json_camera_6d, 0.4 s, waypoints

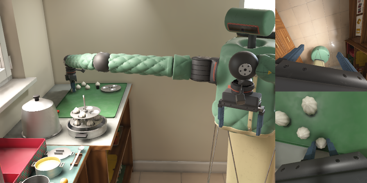R -455 -15 2324, 5 93 36, 37 32 -87, 35. L 329 116 1061, 5 93 36, -84 -16 52, 110. Base. Camera 830, -5 -93 -36
{"right": {"position": [-0.455, -0.015, 2.324], "rotation": [0.926, -0.175, 0.334, 0.375, 0.319, -0.870], "gripper": 0.035}, "left": {"position": [0.329, 0.116, 1.061], "rotation": [-0.541, 0.330, -0.774, -0.840, -0.158, 0.519], "gripper": 0.110}, "base": [0.000, 0.000, 0.000]}

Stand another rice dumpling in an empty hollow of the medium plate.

{"right": {"position": [-0.455, -0.015, 2.324], "rotation": [0.926, -0.177, 0.334, 0.375, 0.319, -0.870], "gripper": 0.032}, "left": {"position": [0.330, 0.116, 1.061], "rotation": [-0.541, 0.330, -0.774, -0.840, -0.159, 0.519], "gripper": 0.110}, "base": [0.000, 0.000, 0.000]}
